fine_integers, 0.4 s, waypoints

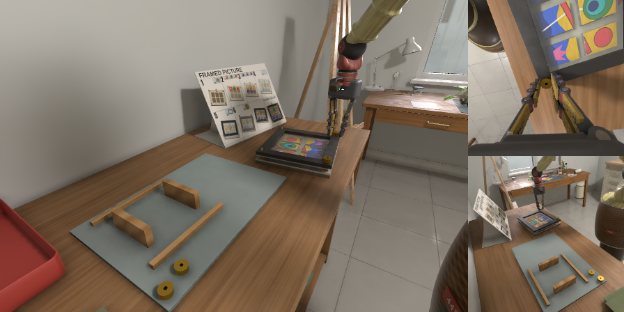R 346 -561 909, 0 1 -100, 88 -47 0, 23. Base. Camera 490 336 1218, 24 -86 -44, -97 -26 -1
34611,-56117,90912,-26894,-16161,-58,2337,0,0,0

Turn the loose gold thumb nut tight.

34780,-56128,90826,-31348,-1219,92,1886,11,-3,1
